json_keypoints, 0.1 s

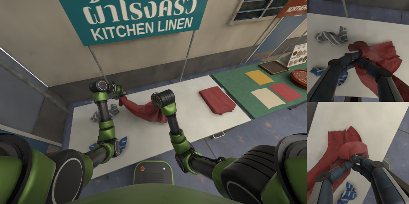R 501 -48 1152, 18 -18 -97, -70 -72 0, 0, tips 0 -18 142, 12 -6 142, -12 -7 143. L 591 255 1151, 32 10 -94, 32 -95 1, 0, tips 0 6 144, 12 -5 148, -12 -12 144. Base. Head 0 55. Camera 106 1 1772, 57 0 -82, 0 -100 0
{"right": {"points": [479.3, -26.1, 1267.8, 508.2, -40.5, 1151.8, 494.3, -54.9, 1151.9], "thumb": [0.0, -18.0, 141.8], "index": [11.5, -6.4, 142.5], "middle": [-11.5, -7.5, 142.6]}, "left": {"points": [552.5, 243.1, 1264.3, 593.9, 245.9, 1151.2, 587.5, 264.8, 1151.1], "thumb": [0.0, 5.8, 144.1], "index": [11.5, -4.8, 148.0], "middle": [-11.5, -11.9, 143.9]}, "base": [0.0, 0.0, 0.000], "head": [0.000, 0.960]}

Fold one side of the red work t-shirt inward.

{"right": {"points": [484.5, -46.5, 1280.7, 516.0, -59.4, 1165.2, 501.6, -73.4, 1164.5], "thumb": [0.0, 5.2, 130.7], "index": [11.5, -22.4, 132.3], "middle": [-11.5, -24.2, 131.4]}, "left": {"points": [549.3, 236.4, 1277.0, 591.4, 238.9, 1164.2, 583.6, 257.2, 1163.5], "thumb": [0.0, -6.5, 137.6], "index": [11.5, 12.3, 139.6], "middle": [-11.5, -10.2, 142.7]}, "base": [0.0, -0.1, 0.000], "head": [-0.001, 0.957]}
